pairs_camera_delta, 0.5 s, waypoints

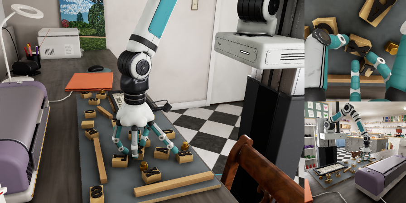R -49 138 721, -1 93 37, -57 30 -77, 44, tips 0 -31 146, 113 -36 129, 17 24 147, -17 24 146, -113 -36 129. Base. Camera 436, 1 -93 -37

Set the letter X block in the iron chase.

position x=+0 y=-7 z=-3 grip=-6 thumb thumb_x=+0 thumb_y=+3 thumb_z=+0 index index_x=-4 index_y=+1 index_z=+3 middle middle_x=-2 middle_y=-2 middle_z=-1 ring ring_x=+2 ring_y=-2 ring_z=+0 little little_x=+4 little_y=+1 little_z=+3
